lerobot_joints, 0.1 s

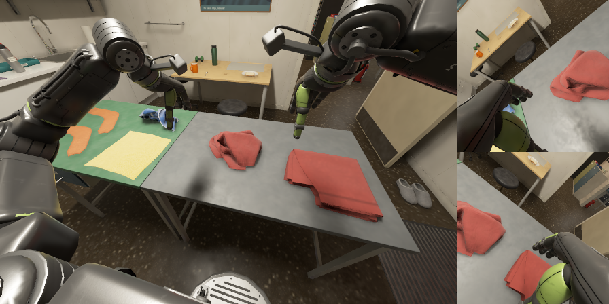R joints 116 28 -82 105 -98 95 -105, 461 -56 1128, 0 0 -100, 100 1 0, 96, tips 15 -8 124, 21 103 125, 4 105 125, -13 105 122, -28 103 103. L joints 88 61 -54 112 73 -97 45, 474 281 1084, 0 0 -100, -100 0 0, 96, tips 15 12 123, 21 -106 124, 4 -106 125, -13 -107 122, -28 -104 102. Torso joints 360. Base. Head 15 44. Camera 101 22 1333, 70 19 -69, 26 -97 0
{"right_j1.pos": 116.3, "right_j2.pos": 27.9, "right_j3.pos": -81.6, "right_j4.pos": 104.7, "right_j5.pos": -98.2, "right_j6.pos": 95.5, "right_j7.pos": -104.6, "right_grip.pos": 100, "right_thumb_x.pos": 15.0, "right_thumb_y.pos": -8.1, "right_thumb_z.pos": 124.0, "right_index_x.pos": 21.1, "right_index_y.pos": 103.2, "right_index_z.pos": 125.0, "right_middle_x.pos": 3.9, "right_middle_y.pos": 105.1, "right_middle_z.pos": 125.3, "right_ring_x.pos": -12.5, "right_ring_y.pos": 104.8, "right_ring_z.pos": 121.7, "right_little_x.pos": -28.1, "right_little_y.pos": 103.0, "right_little_z.pos": 102.6, "left_j1.pos": 88.0, "left_j2.pos": 60.6, "left_j3.pos": -54.5, "left_j4.pos": 112.2, "left_j5.pos": 73.5, "left_j6.pos": -97.0, "left_j7.pos": 44.9, "left_grip.pos": 100, "left_thumb_x.pos": 15.1, "left_thumb_y.pos": 12.0, "left_thumb_z.pos": 123.1, "left_index_x.pos": 21.1, "left_index_y.pos": -105.7, "left_index_z.pos": 124.2, "left_middle_x.pos": 4.0, "left_middle_y.pos": -106.2, "left_middle_z.pos": 125.3, "left_ring_x.pos": -12.5, "left_ring_y.pos": -106.9, "left_ring_z.pos": 121.5, "left_little_x.pos": -28.1, "left_little_y.pos": -104.4, "left_little_z.pos": 102.2, "t1.pos": 360.1, "forward.pos": 0.0, "left.pos": 0.0, "turn_left.pos": 0.0, "pan.pos": 15.0, "tilt.pos": 43.7}

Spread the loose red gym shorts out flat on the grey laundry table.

{"right_j1.pos": 113.2, "right_j2.pos": 25.1, "right_j3.pos": -83.6, "right_j4.pos": 102.1, "right_j5.pos": -102.2, "right_j6.pos": 91.9, "right_j7.pos": -105.5, "right_grip.pos": 100, "right_thumb_x.pos": 15.0, "right_thumb_y.pos": -8.5, "right_thumb_z.pos": 124.4, "right_index_x.pos": 21.1, "right_index_y.pos": 101.2, "right_index_z.pos": 125.0, "right_middle_x.pos": 3.9, "right_middle_y.pos": 104.1, "right_middle_z.pos": 125.3, "right_ring_x.pos": -12.5, "right_ring_y.pos": 103.8, "right_ring_z.pos": 121.7, "right_little_x.pos": -28.1, "right_little_y.pos": 104.0, "right_little_z.pos": 102.6, "left_j1.pos": 88.0, "left_j2.pos": 60.6, "left_j3.pos": -54.5, "left_j4.pos": 112.2, "left_j5.pos": 73.4, "left_j6.pos": -97.0, "left_j7.pos": 44.9, "left_grip.pos": 100, "left_thumb_x.pos": 15.1, "left_thumb_y.pos": 12.0, "left_thumb_z.pos": 123.1, "left_index_x.pos": 21.1, "left_index_y.pos": -105.7, "left_index_z.pos": 124.2, "left_middle_x.pos": 4.0, "left_middle_y.pos": -106.2, "left_middle_z.pos": 125.3, "left_ring_x.pos": -12.5, "left_ring_y.pos": -106.9, "left_ring_z.pos": 121.5, "left_little_x.pos": -28.1, "left_little_y.pos": -104.4, "left_little_z.pos": 102.2, "t1.pos": 360.0, "forward.pos": 0.0, "left.pos": 0.0, "turn_left.pos": 0.0, "pan.pos": 15.0, "tilt.pos": 43.7}
